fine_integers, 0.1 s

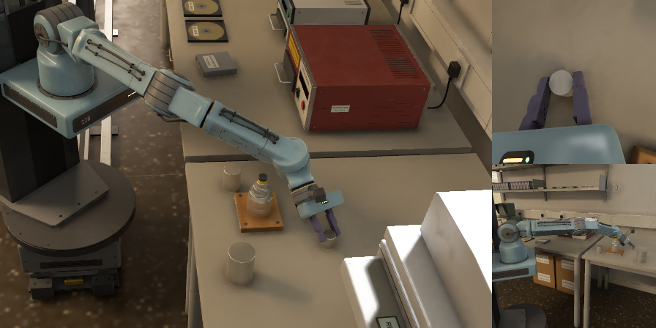R 923 8 32, 77 -30 -56, -36 -93 0, 29. Base. Camera 1343 -964 1130, -42 63 -66, 78 62 8
92260,780,3230,25866,-4906,13748,2915,0,0,0

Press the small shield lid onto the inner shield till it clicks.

92256,782,3232,25861,-4924,13752,0,-10,8,-1
